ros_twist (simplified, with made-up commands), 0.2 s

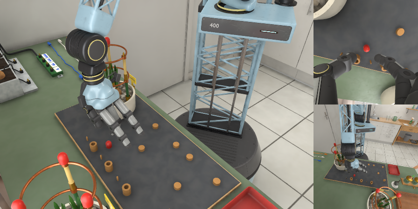R 670 -309 99, 2 6 -100, 30 95 6, 38, tips 0 -32 176, 30 124 157, 0 30 178, -30 124 157. Camera 1207 55 684, -74 -26 -62, -32 95 -1

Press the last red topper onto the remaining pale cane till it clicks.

twist: {linear: {x: 0.020, y: 0.017, z: -0.092}, angular: {x: -0.02, y: 0.01, z: -0.14}}
gripper: {position: 0.038}
thumb: {thumb_x: 0.000, thumb_y: 0.000, thumb_z: 0.000}
index: {index_x: 0.000, index_y: 0.000, index_z: 0.000}
middle: {middle_x: 0.000, middle_y: 0.000, middle_z: 0.000}
ring: {ring_x: 0.000, ring_y: 0.000, ring_z: 0.000}
